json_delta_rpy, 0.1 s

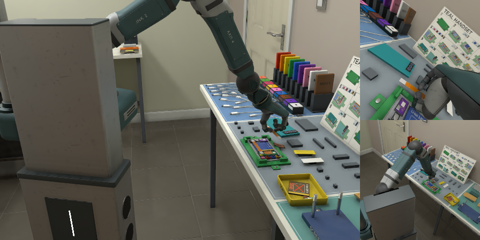R 340 -524 44, 8 2 -100, 34 -94 0, 0, tips 18 35 107, 19 55 108, 7 44 65. Base. Camera -829 -454 573, 90 21 -38, 21 -98 -3

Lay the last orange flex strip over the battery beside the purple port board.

{"arm": {"position": {"x": -13.6, "y": 3.9, "z": -3.2}, "rotation": {"roll": -0.1, "pitch": -0.2, "yaw": -1.2}}}
